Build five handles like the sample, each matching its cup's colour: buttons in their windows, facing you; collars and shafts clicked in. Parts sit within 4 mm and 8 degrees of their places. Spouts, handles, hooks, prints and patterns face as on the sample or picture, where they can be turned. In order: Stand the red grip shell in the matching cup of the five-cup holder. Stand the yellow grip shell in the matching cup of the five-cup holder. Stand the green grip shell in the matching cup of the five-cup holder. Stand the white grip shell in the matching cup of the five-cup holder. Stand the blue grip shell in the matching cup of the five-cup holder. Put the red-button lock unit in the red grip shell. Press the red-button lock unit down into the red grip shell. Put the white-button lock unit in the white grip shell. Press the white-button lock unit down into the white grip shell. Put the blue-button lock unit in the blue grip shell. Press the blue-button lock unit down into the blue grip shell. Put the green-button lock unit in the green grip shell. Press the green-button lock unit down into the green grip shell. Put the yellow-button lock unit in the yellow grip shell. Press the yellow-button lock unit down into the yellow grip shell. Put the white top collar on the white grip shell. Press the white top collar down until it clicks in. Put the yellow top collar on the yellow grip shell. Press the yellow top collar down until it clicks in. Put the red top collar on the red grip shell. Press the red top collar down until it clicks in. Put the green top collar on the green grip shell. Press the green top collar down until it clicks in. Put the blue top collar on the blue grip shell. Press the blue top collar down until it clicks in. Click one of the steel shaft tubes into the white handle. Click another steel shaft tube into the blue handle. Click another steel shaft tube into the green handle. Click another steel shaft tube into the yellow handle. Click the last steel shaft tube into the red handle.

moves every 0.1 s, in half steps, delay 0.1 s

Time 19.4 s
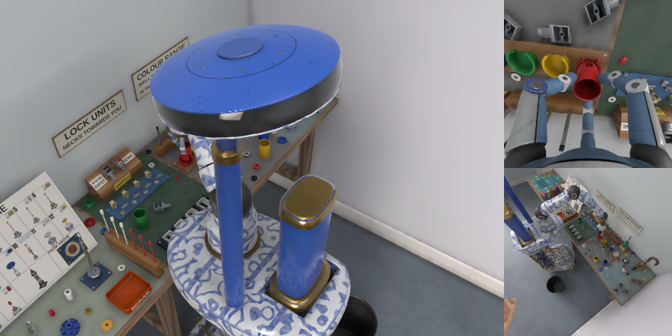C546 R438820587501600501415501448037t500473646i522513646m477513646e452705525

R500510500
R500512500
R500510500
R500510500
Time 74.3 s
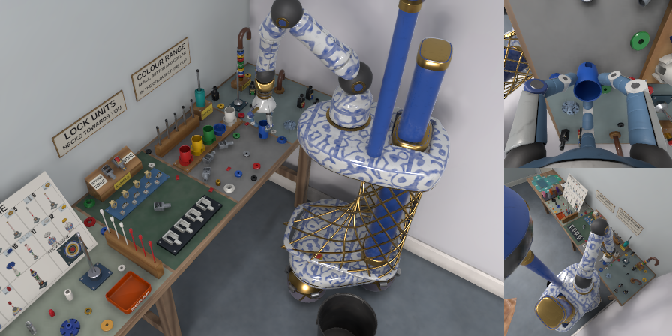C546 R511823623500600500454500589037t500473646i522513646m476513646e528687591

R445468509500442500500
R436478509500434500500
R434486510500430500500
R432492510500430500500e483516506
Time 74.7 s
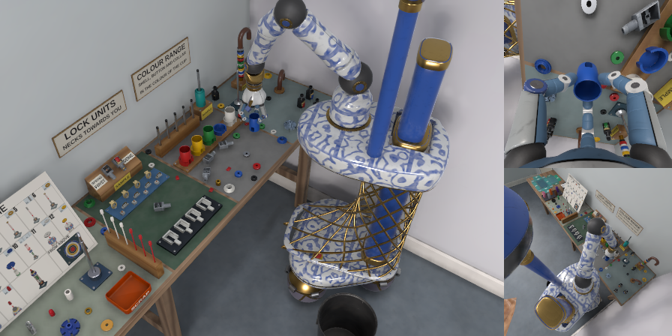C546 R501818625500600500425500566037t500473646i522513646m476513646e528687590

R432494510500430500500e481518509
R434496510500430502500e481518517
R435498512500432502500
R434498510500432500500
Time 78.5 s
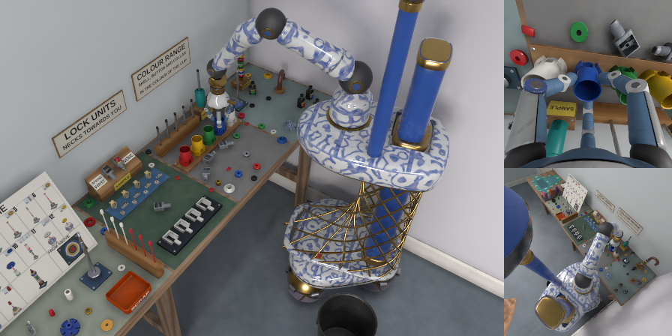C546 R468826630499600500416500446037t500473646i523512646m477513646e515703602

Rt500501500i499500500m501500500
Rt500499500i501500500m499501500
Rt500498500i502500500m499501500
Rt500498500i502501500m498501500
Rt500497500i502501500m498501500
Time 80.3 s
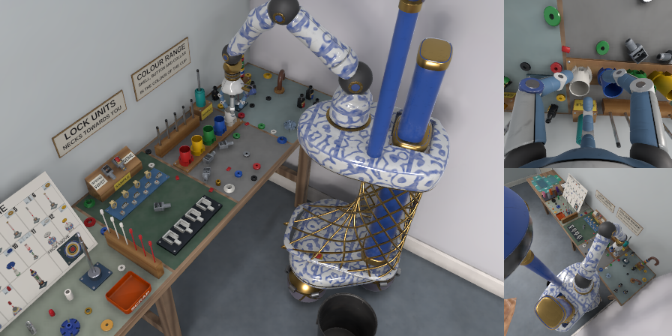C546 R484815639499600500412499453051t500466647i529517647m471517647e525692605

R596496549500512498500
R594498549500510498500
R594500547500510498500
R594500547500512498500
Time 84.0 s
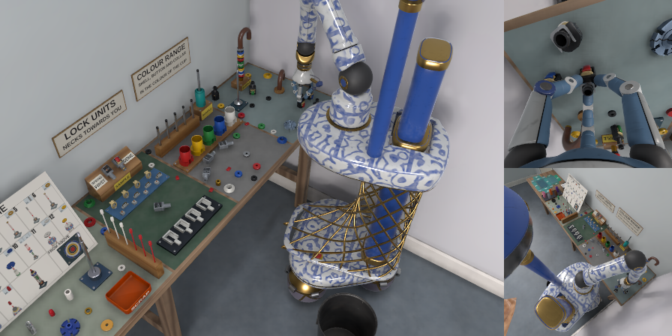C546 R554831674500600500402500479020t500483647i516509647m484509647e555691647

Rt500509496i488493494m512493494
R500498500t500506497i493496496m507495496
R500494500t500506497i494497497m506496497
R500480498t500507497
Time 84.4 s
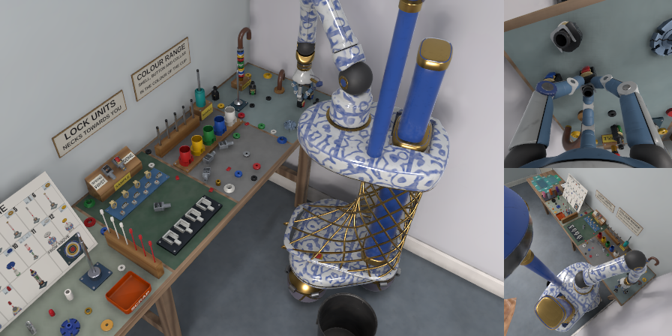C546 R554830674500600500402500479012t500485646i512507645m489507645e555691647

R498462499
R485446489m505495497
R465438473i494496497
R447442459500498500500t500508496i493496497m506494497e471462423
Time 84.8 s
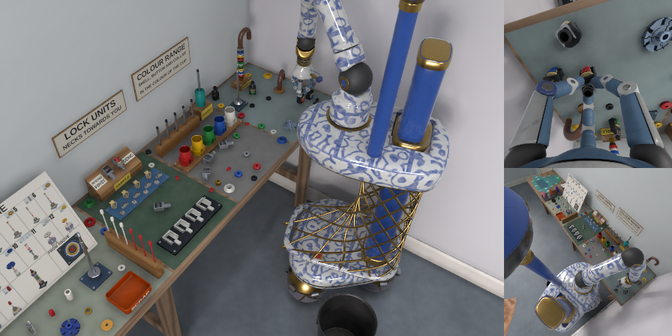C546 R552823673500600500402500479012t500485646i512507645m489507645e555686640

R432454448e467472424
R422468441
R420478439
R417486438498498500500
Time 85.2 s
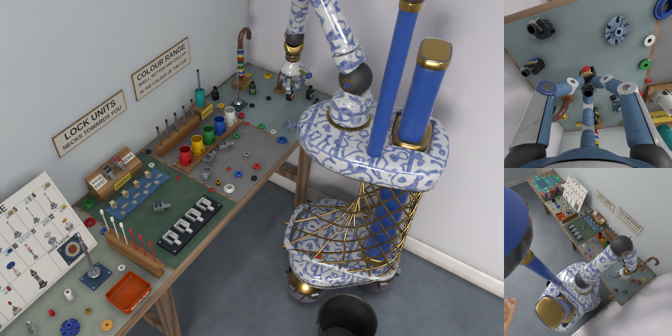C546 R538813662500600501402500479012t500485646i512507645m488507645e549679624

R417492438498498500500
R417494438
R417494436498498500500
R417494436
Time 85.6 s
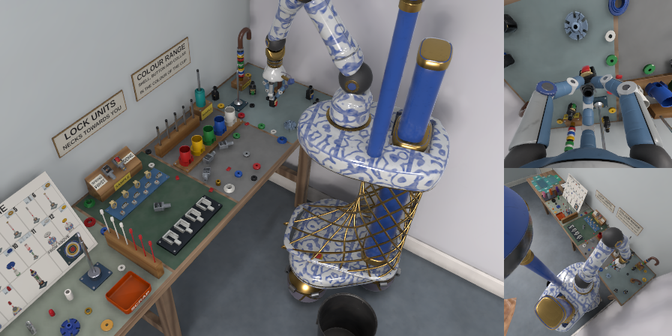C546 R518810647501600500403501477012t500485646i512507645m489507645e540679610

R417494438500498500500
R417494438500498502500
R419494437e472516453
R419494437498498500500
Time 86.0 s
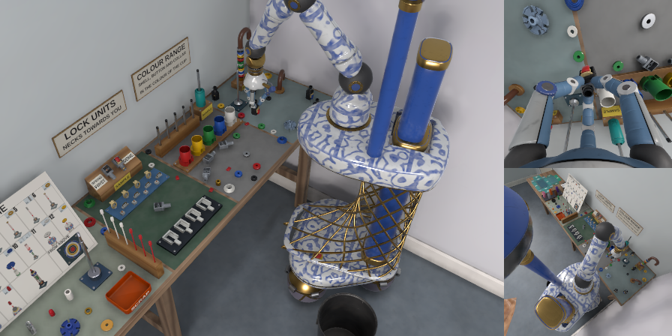C546 R502809635501600500403501476012t500485646i512507645m489507645e536681602

R417494436
R417496438500498502500
R417496438500498502500i494495497m505493496
R417494438
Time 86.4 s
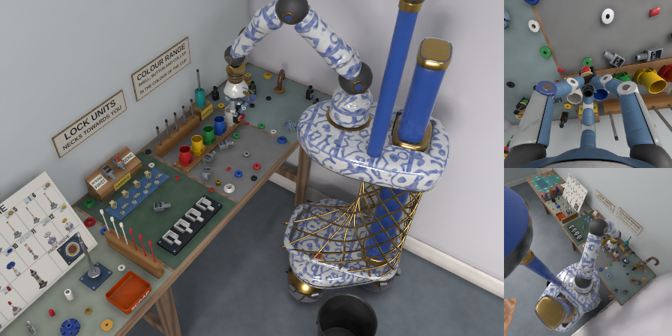C546 R484808622501600500403501475012t500485646i512507645m489507645e529685592

R419494437499498502500
R419494437
R417496438
R417496438500498500500e467546467
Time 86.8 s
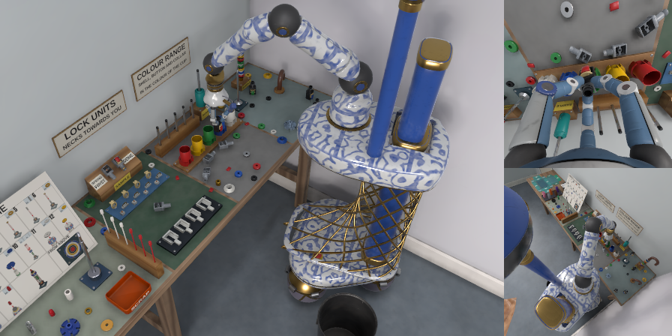C546 R466807608500600500403500474012t500485646i512506645m488506645e523692585

R419496437e468552469
R424498440499498502500e470552476
R431502445499498502500
R442504456
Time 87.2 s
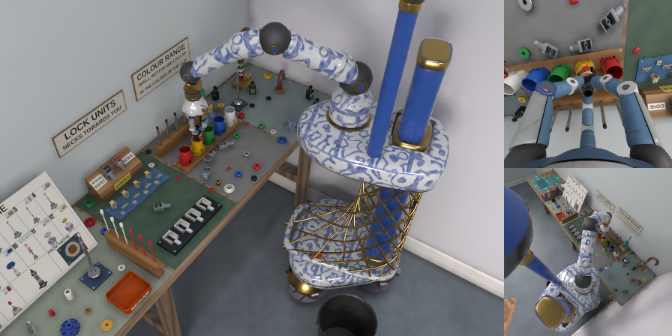C546 R446806593501600500404501473012t500485646i512506645m488506645e515706577

R457508467
R473508482
R486506491
hold
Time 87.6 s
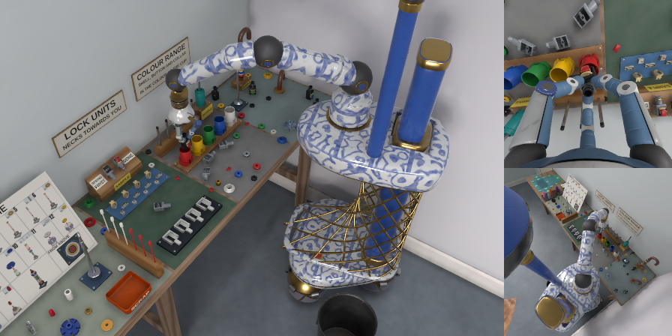C546 R438808587501600500404501473012t500485646i512506645m488506645e512712577

hold
hold
hold
hold
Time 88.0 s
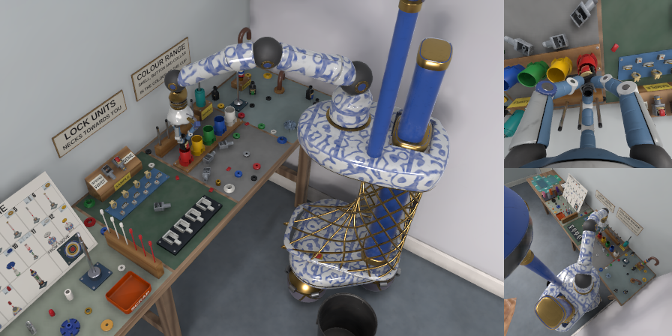C546 R438808587500600500404500473012t500485646i512506645m488506645e511713577

Rt500509495m504495497
hold
hold
R500502502500508500500
R499502504500516500500
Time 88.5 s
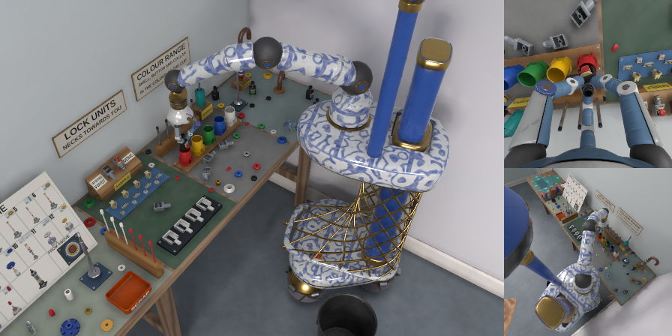C546 R438808587500600500404500473012t500485646i512506645m488506645e511713577

R499504504500518500500
R499504504500518500500
R499506502
R500510502
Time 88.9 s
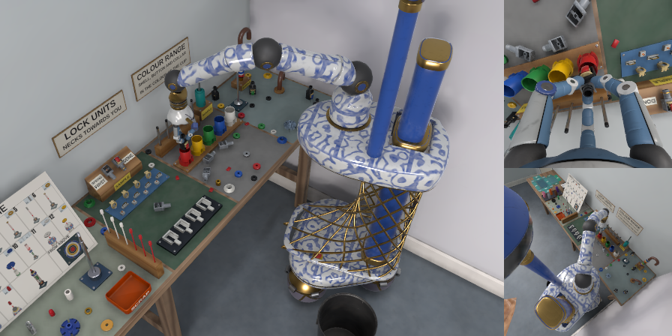C546 R437809588500600500401500486012t500485646i512506645m488506645e511714576

R500512502
R500510500
R500506500
R500506500
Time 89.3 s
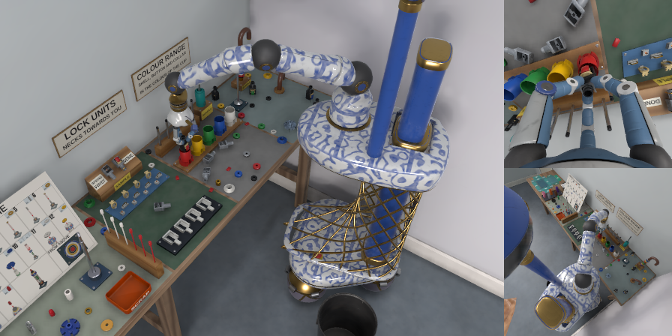C546 R437811588500600500401500486012t500485646i512506645m488506645e510715577

hold
hold
hold
R500508500
R500516500
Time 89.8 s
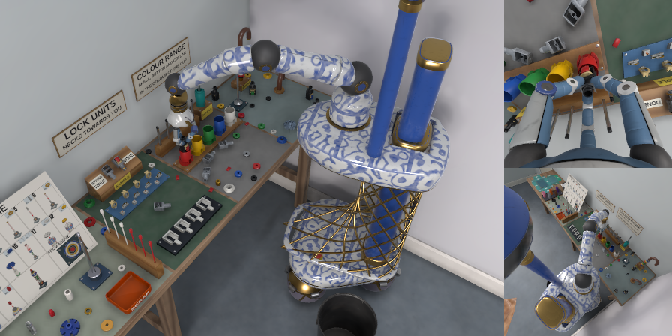C546 R437812588500600500401500486012t500485646i512506645m488506645e510715577

R500518500
R500518500
R500518500
R500516500
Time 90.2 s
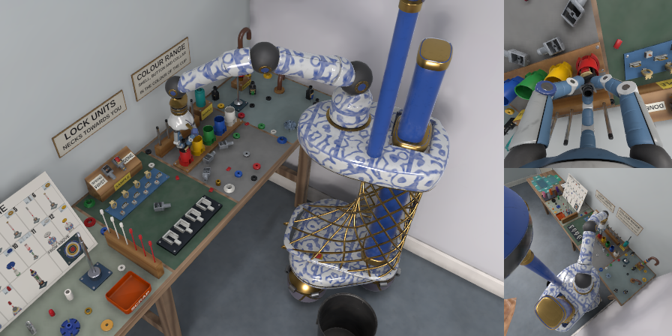C546 R437816588500600500401500486012t500485646i512506645m488506645e509717577

R500514500
R500512502
R500508502
hold
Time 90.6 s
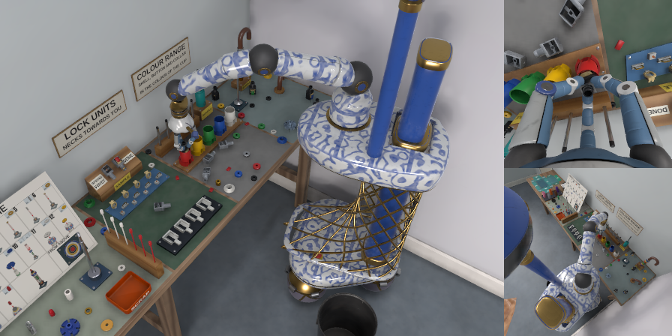C546 R437819588500600500401500486012t500485646i512506645m488506645e509719577

hold
hold
Rt500505498i497497498m502497499
Rt500501500i499500500m501500500
Rt500499500i501501500m499500500
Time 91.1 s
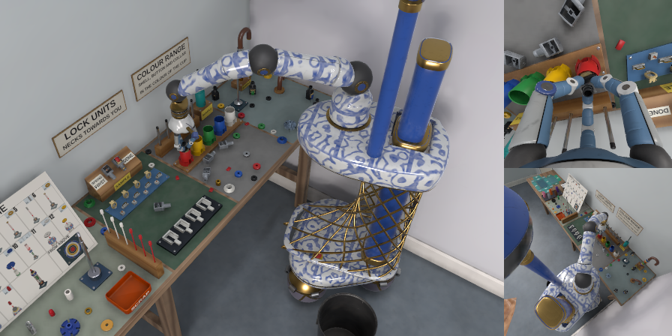C546 R437819588500600500401500486013t500484646i513506645m488507645e509719577

Rt500498500i501501500m498501500
Rt500497500i502501500m498501500
Rt500497500i503501500m497501500
Rt500493500i508505501m493504501
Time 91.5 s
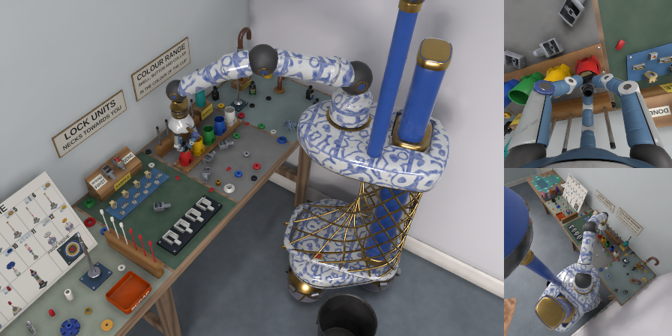C546 R437819588500600500401500486017t500482646i514507645m486508645e509719577

Rt500493500m493505501
Ri506504501m494504501
hold
Ri502502500
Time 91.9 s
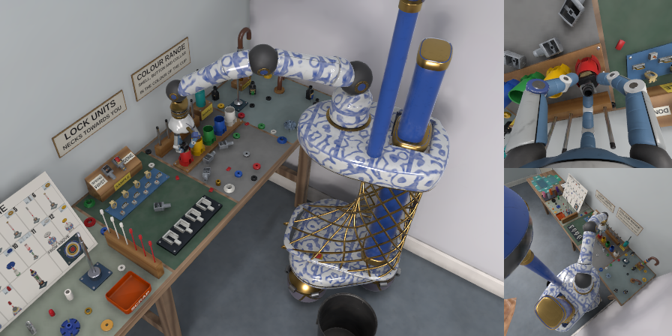C546 R437819588500600500401500486033t500475646i522512646m479512646e509719577

Ri501501500m499501500
hold
hold
R502498500
R502496500
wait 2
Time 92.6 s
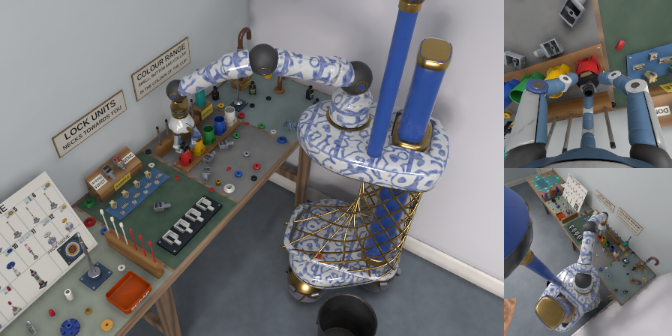C546 R437819588500600500401500486036t500474646i523513646m478513646e509719577

hold
R500492500
R500482500
R500474500
R500470500
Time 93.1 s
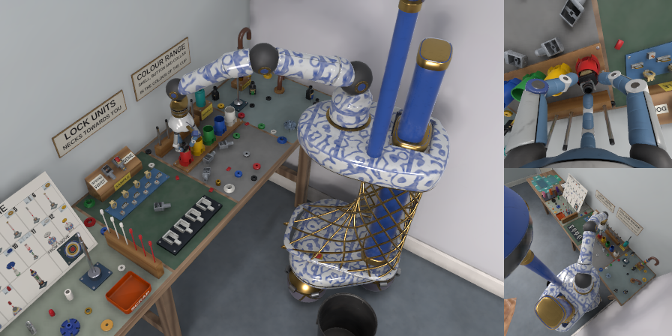C546 R437816588500600500401500486036t500474646i523513646m478513646e509717577

R498472500
R500478500
hold
R500496500
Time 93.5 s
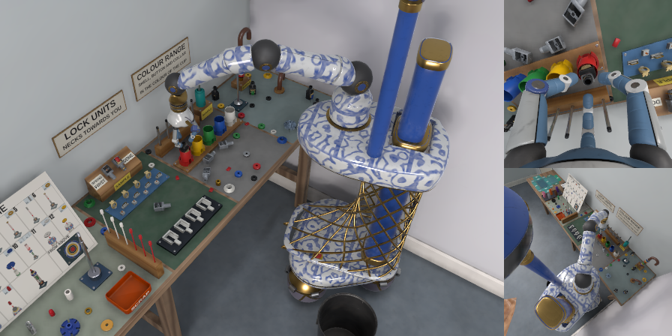C546 R437811588500600500401500486036t500474646i523513646m478513646e510715577

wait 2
Rt500502500i498499500m502499500
Rt500504500i496498500m504498500
Rm504498500
Rt500504500i496498500m504498500
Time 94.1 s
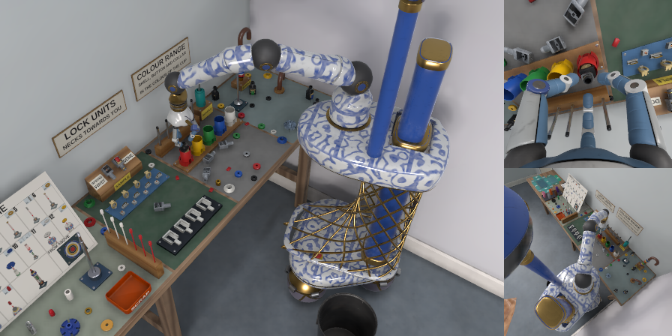C546 R437811588500600500401500486032t500476646i521512646m479512646e510715577

Rt500504500i496498500m504497500
Rt500504500i496498500m504497500
Rt500504500i496498500m504497500
Rt500504500i496498500m504498500
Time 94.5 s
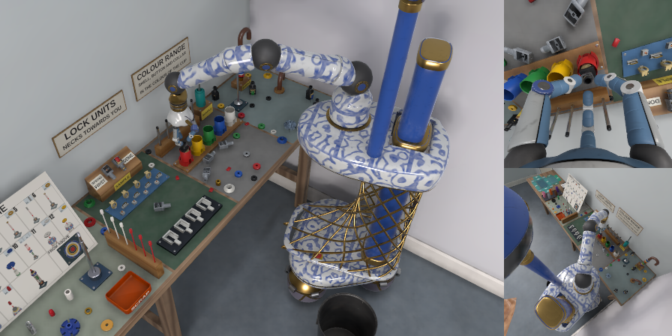C546 R437811588500600500401500486022t500481646i517510646m484509647e510715577

Rt500504500i496498500m504498500
Rt500504500i496498500m504498500
Rt500504500i496497500m504497500
Rt500504500i496497500m505497500
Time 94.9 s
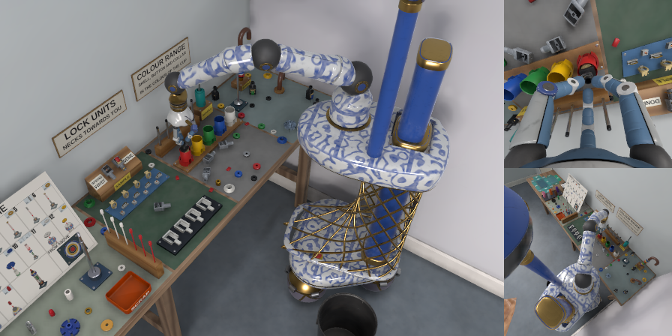C546 R437811588500600500401500486012t500486646i512507647m488507647e510715577

Rt500504500i496497500m505497500
Rt500504501i495498500m505497500
Rt500504501i495498500m504498500
Rt500505500i496498499
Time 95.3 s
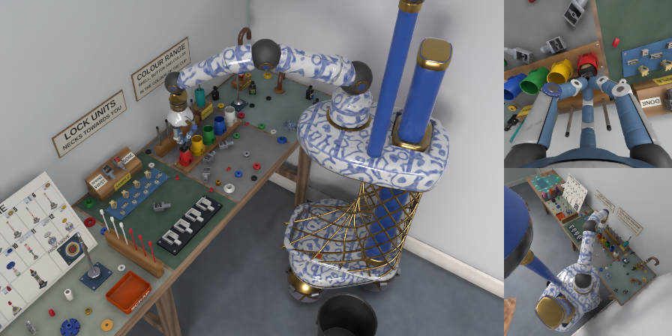C546 R437811588500600500401500486001t500491647i508504647m493504647e510715577

Rt500505498i494497497m507496497
Rt500505497i493496496m508495496
Rt500505497m507496496
Rm507496496
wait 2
R500504500
R500508500
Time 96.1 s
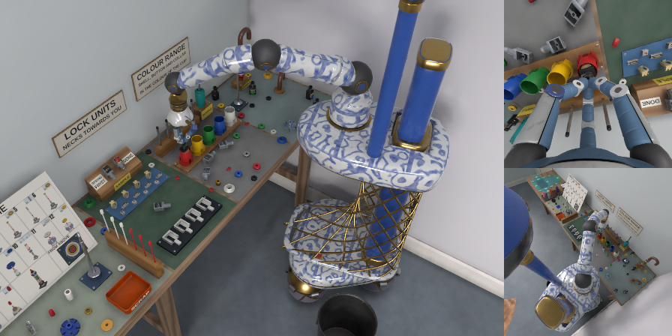C546 R437811588500600500401500486000t500493647i507504648m494504648e510715577

R500514500
R500518500
R500522500
R500522500t500504497m506497496
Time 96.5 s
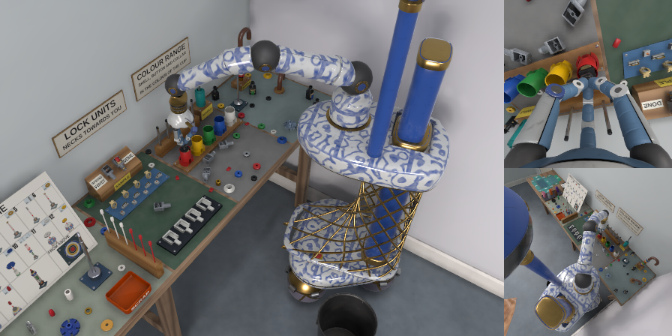C546 R437814588500600500401500486000t500493647i507504648m494503648e509717577

R500520500
R500520500
R500518500t500504498
R500518500i494496497m507497497
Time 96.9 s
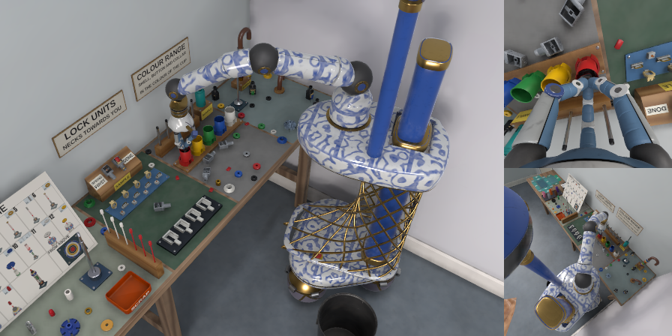C546 R437818588500600500401500486000t500492647i507504647m494503647e509719577

R500516500m506497497
R500512500
R500512500
Rm506497497
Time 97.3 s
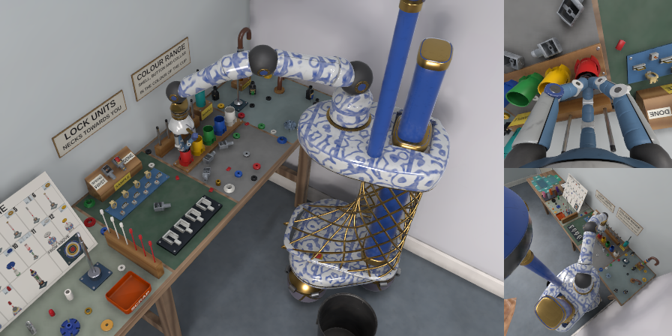C546 R437820588500600500401500486000t500492647i507503648m495503647e508720577

hold
Rt500505498
hold
R502510500i493497496
R502502500t500499500i498500498m501500499
R500492500t500489500i508505499m490505500
R500484500500502500500t500483500i515509499m484509500e502494493
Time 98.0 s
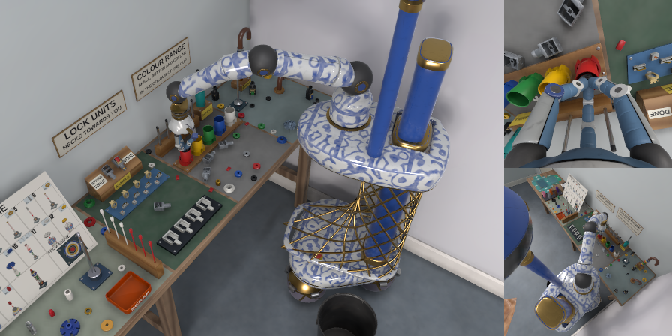C546 R437820588500600500401500486000t500492647i507504647m495503647e508720577

R505480503t500485500i514509500m484509500
R529482518500496500500t500491500
R555486534500490500500m495503500
R577490547500486500500
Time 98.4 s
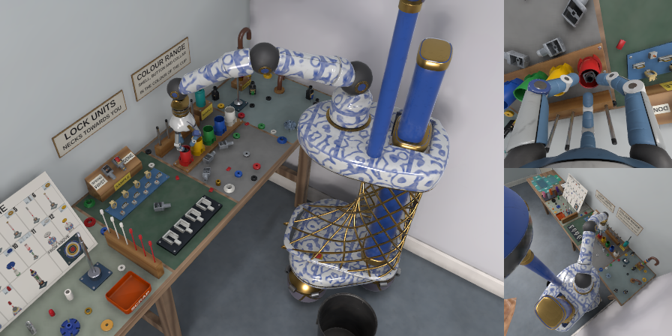C546 R439817589500600500401500486033t500475647i521512647m479512646e510716577

R589496553500484500500
R594498556500484498500
R594500556501484498500
R594502558501484498500
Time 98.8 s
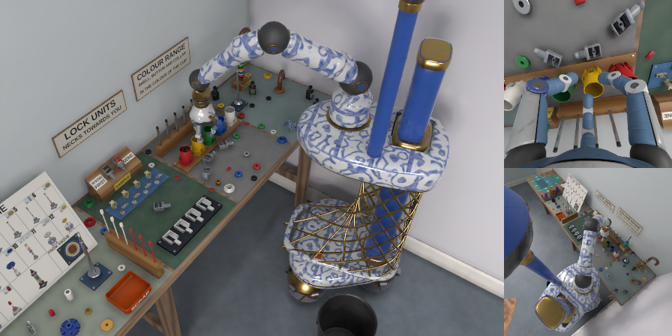C546 R460816602499600500404499473036t500474647i522513647m477513647e519698583

R594502558500482498500e531456534
R594502558500482498500
R594502556501484498500
R594502556501484498500
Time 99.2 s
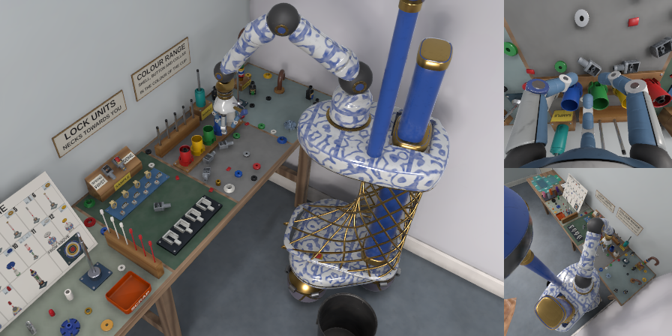C546 R479817612499600499408499462036t500474647i522513647m477513647e524691590

R594502556500484498500
R594502558500484498500
R594502558502484500500
R594502556502484500500
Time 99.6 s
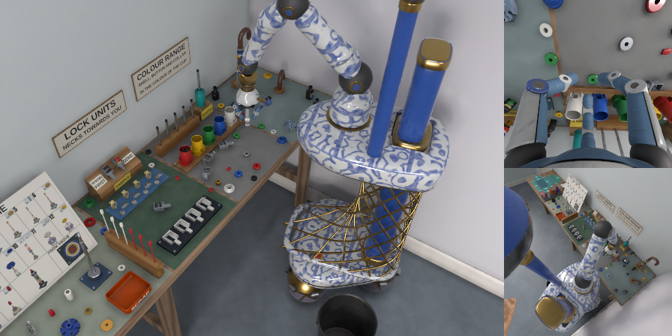C546 R499817624500600499413500451036t500474647i522513647m477513647e532684601

R594502556500484498500
R594502556500484498500
R594502556500484498500
R594502556501484498500
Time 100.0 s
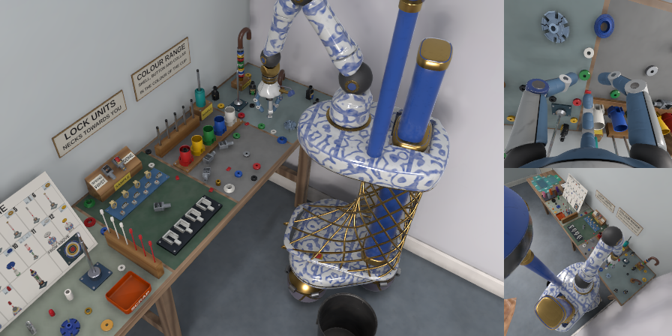C546 R520818636500600500420499440036t500474647i522513647m477513647e541680614

R594502558502484500500
R594502556500482500500
R596502555500482498500
R594504556501484498500
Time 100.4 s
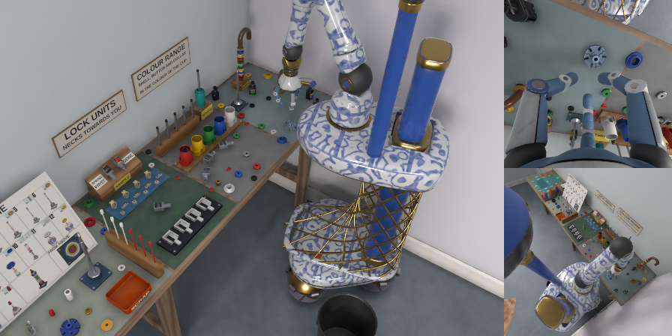C546 R543818649499600499430499429036t500474647i522513647m477513647e557678630

R591504554501486498500
R586506551500486498500
R577508545500486500500
R557508534502490500500
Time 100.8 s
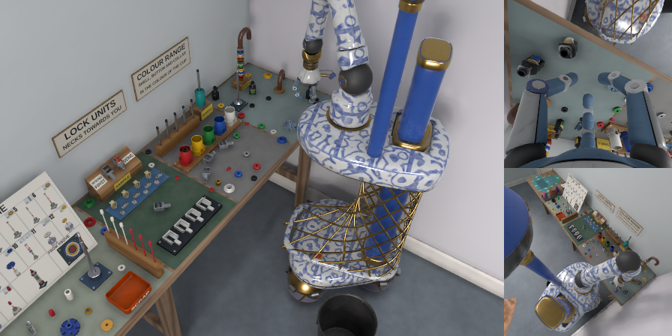C546 R560819660500600499437499422036t500474647i522513647m477513647e568679638

R541508523501494498500e516508517
R522508513e503508512
R510506506e499504506
Re499502502
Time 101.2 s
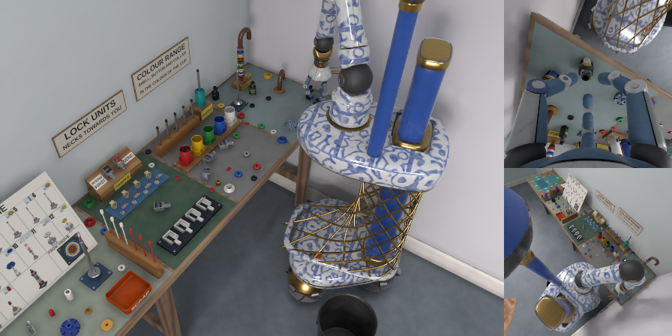C546 R570821665500600499442500419036t500474647i522513647m477513647e574681643

hold
hold
hold
hold
R498512500500498500500
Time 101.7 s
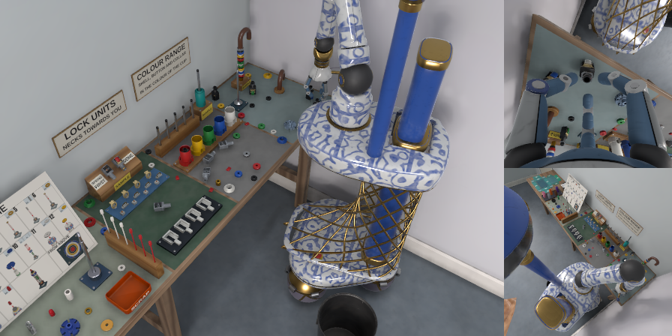C546 R570821665500600500441500419036t500474647i522513647m477513647e574681643

R497526503500496502500
R497534503
R498534500500498500500
R498528500
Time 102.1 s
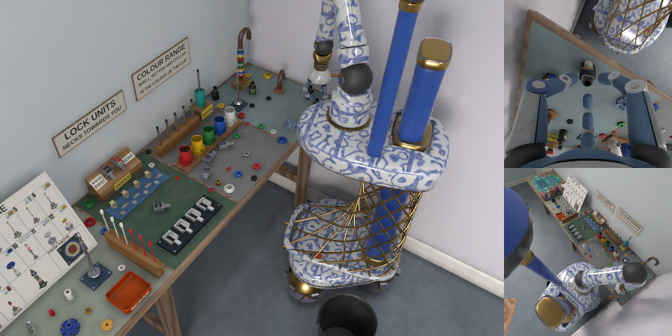C546 R569826666500600500443500418036t500474647i522513647m477513647e573684647

R500520500
R502510500
hold
hold
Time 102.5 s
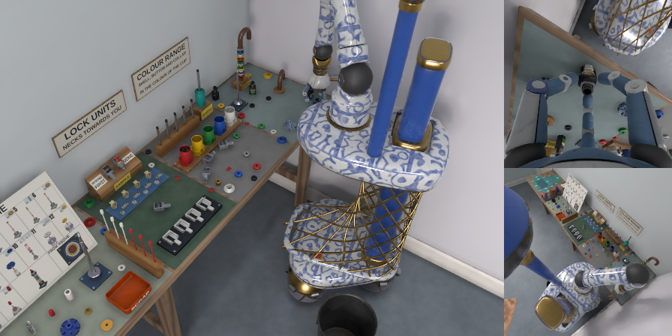C546 R569831666500600500443500418036t500474647i522513647m477513647e572688651

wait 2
Rt500506500i495497500m505497500
Rt500512500i490494500m510495500
Rt500512500i490494500m510494500
Rt500504498i495497498m505497498
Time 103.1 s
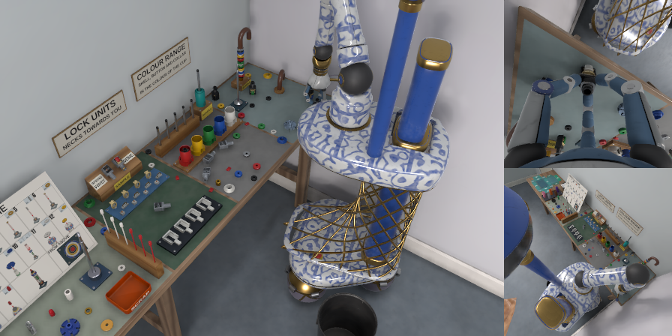C546 R569831666500600500443500418022t500482647i516510647m483510647e572688651

Rt500506497i491495495m509495496
Rt500508496i489493494m511494494
R500498500t500506498i493496497m507496497
R500494500i495497498
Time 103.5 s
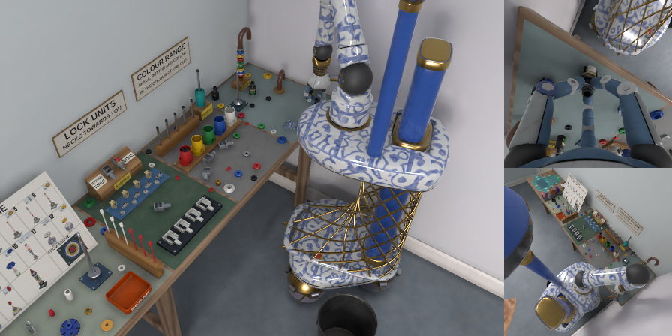C546 R569830666500600500443500418011t500486645i511507645m488507645e572688651

R496482499
R489464498500502500500m506496497
R470454493500504500500
R441452485500508500500
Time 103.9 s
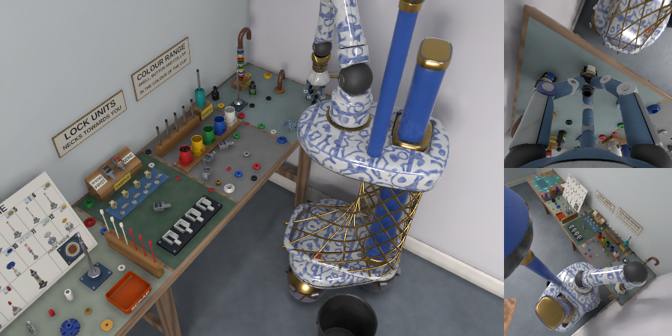C546 R566824665500600500442500418011t500486646i511507645m488507645e571683644

R417458481500510500500t500506498m507495497e444474439
R405466480500510500500t500506497i494496497m508495496
R398474479500510500500t500507497i492495496m509494495
R398478477498512500500
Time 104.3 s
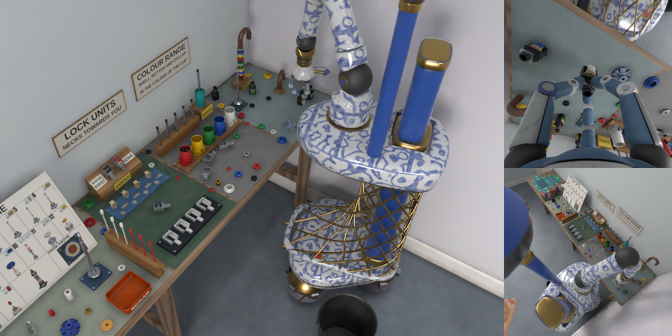C546 R549817661500600500437501422011t500486646i511507645m488507646e562679635

R395480476499512502500
R395482476500510502500
R397484475500510500500
R398484477498512500500
